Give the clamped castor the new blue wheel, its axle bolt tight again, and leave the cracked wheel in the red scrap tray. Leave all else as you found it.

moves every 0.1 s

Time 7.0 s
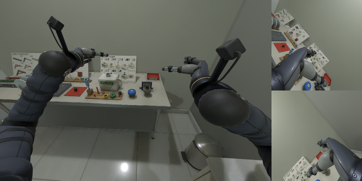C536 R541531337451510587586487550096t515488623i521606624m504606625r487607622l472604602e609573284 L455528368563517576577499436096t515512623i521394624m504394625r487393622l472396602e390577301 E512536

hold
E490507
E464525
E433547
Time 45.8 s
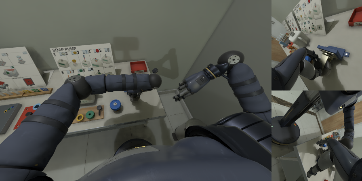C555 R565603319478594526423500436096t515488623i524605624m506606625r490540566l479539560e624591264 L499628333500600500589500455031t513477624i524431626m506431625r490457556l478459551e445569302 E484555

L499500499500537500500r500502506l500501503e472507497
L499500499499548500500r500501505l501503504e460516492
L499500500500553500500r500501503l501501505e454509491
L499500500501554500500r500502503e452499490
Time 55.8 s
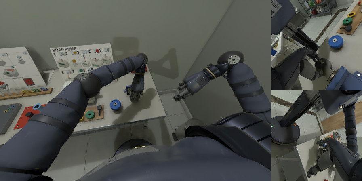C555 R565603319478594526423500436096t515488623i524605624m506606625r490540566l479539560e625591264 L499628333500600500522500598038t515480624i524427626m506427625r490460566l479461559e456566302 E484555

L499500500500500500500
hold
Li500502500m501501500
Lt500495500i500506500m501505500
hold
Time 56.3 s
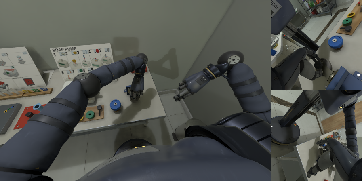C555 R565603319478594526423500436096t515488623i524605624m506606625r490540566l479539560e625591264 L499628333500600500522500598033t515478624i524430626m507429625r490460566l479461559e456566302 E484555

L500501500500499500500i500506500m500505500
L500500500500498500500t500496500i500506500m500505500
L500500500500497500500i500502500m500505500
L500500500500496500500t500501500i500503499m500501500
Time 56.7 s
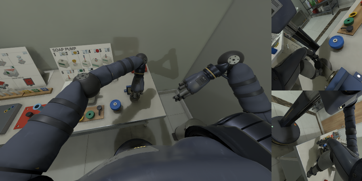C555 R565603319478594526423500436096t515488623i524605624m506606625r490540566l479539560e625591264 L499628333500600500518500598027t515475624i524433626m507433626r490460566l479461559e456567302 E484555

L500500500500489500500t501494498i499506498m499503498r500499499
L500500500500477500500t501488497i499508498m499506497r500500497l500500497
L500500501500464500500l501500497e469504500
L500500501500453500500r500500497
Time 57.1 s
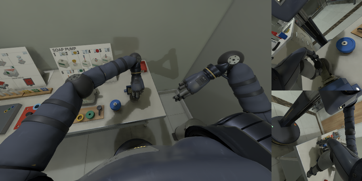C555 R565603319478594526423500436096t515488623i524605624m506606625r490540566l479539560e625591264 L499628333500600500477500597024t515473624i525434626m506434625r491460563l479461557e448568302 E484555

L499499500501447500500t501488498i498508498r500500497l501499498
L499499500500446499500t502487497i498509498m500506498l500500498e441511490
L500500501500446499500t502485496i498510497m500507498r500500497l500500498
L500500501500445500500t502484496r500500497l500500498
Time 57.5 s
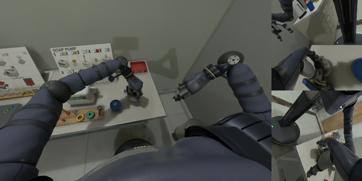C555 R565603319478594526423500436096t515488623i524605624m506606625r490540566l479539560e625591264 L499628333499600500414499551024t515473624i524434626m506434625r491460560l479460554e425573298 E484555

L500499500501448499500l500499498e453499484
L500499500501454499500r499499498l500499498
L500499500500458499500
L500499500500460500500
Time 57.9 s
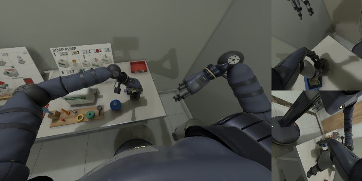C555 R565603319478594526423500436096t515488623i524605624m506606625r490540566l479539560e625591264 L499628333500600500401500485024t515473624i524435626m506434625r490459558l479459552e409571292 E484555

L500500500500462500500r500499499l500499499e487493495
L500500500500463500500
L500499500500462500500
L500499500500460500500t503484495r500499499
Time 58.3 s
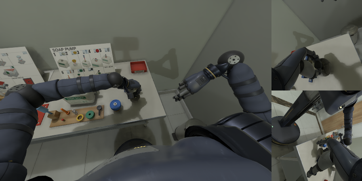C555 R565603319478594526423500436096t515488623i524605624m506606625r490540566l479539560e625591264 L499628333499600500424499434024t514473624i524435625m506434625r490459557l478458551e405569291 E484555

L500499500500457500500
L500499501500452500500
L500499501501447500500
L500499501501445500500
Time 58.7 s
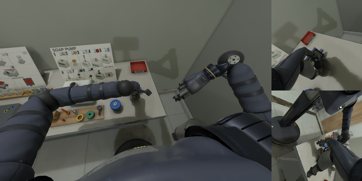C555 R565603319478594526423500436096t515488623i524605624m506606625r490540566l479539560e625591264 L499628333501600500488500401024t515474624i524435625m506435625r490458556l478458551e414579292 E484555

L500499501500445501500e549519509
L500498500499445501500e552513509
L500499500499445501500e551497512
L501499500499446501500e547475517
